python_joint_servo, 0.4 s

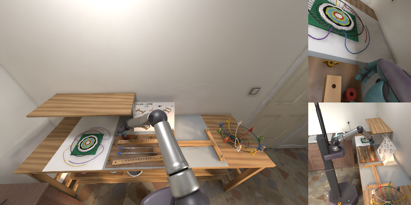R joints -8 75 28 63 -8 15 -37, 655 320 58, 0 0 -100, 61 79 0, 44, tips 15 17 124, 24 76 125, 6 77 125, -10 40 66, -21 39 59. Torso joints 850. Base. Camera 29 139 889, 78 -15 -60, -19 -98 0
arm.servo_j([-0.136, 1.311, 0.482, 1.105, -0.137, 0.259, -0.639])
arm.gripper.move(0.044)
arm.move_thumb(0.015, 0.017, 0.124)
arm.move_index(0.024, 0.076, 0.125)
arm.move_middle(0.006, 0.077, 0.125)
arm.move_ring(-0.010, 0.040, 0.066)
arm.move_little(-0.021, 0.039, 0.059)
torso.move(0.850)
base.move(0.000, 0.000, 0.000)

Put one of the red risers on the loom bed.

arm.servo_j([-0.132, 1.333, 0.487, 1.096, -0.141, 0.251, -0.648])
arm.move_ring(-0.010, 0.041, 0.066)
arm.move_little(-0.021, 0.039, 0.060)
